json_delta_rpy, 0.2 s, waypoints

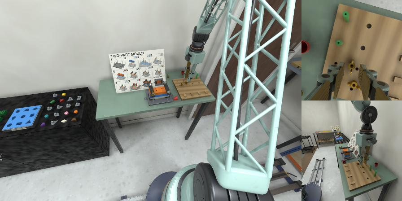R 772 -263 82, 0 0 -100, -99 -12 0, 34. Camera 56 195 726, 63 -13 -76, -20 -98 0

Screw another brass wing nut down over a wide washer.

{"arm": {"position": {"x": -0.6, "y": -0.7, "z": -22.6}, "rotation": {"roll": 0.0, "pitch": -0.1, "yaw": -0.7}}}
